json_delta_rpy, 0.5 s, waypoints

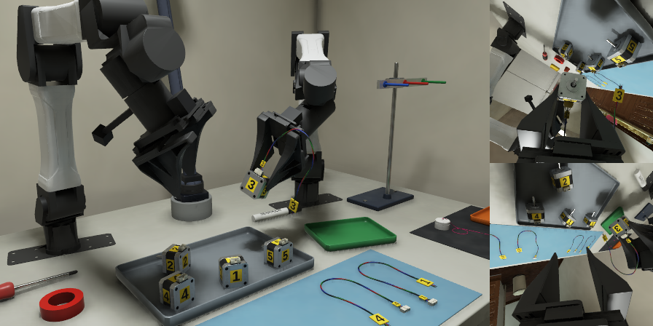R 346 -137 194, 11 54 -83, -68 66 33, 51. L 276 43 152, 14 -83 -53, 87 36 -34, 42. Camera 939 -328 366, -87 44 -23, 45 89 -1

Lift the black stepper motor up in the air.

{"right": {"position": {"x": -20.7, "y": 63.9, "z": 38.2}, "rotation": {"roll": 11.2, "pitch": -3.8, "yaw": 17.0}, "grip": 0.33}, "left": {"position": {"x": 13.3, "y": 21.7, "z": 25.9}, "rotation": {"roll": -10.6, "pitch": -0.1, "yaw": -15.7}, "grip": 0.42}}
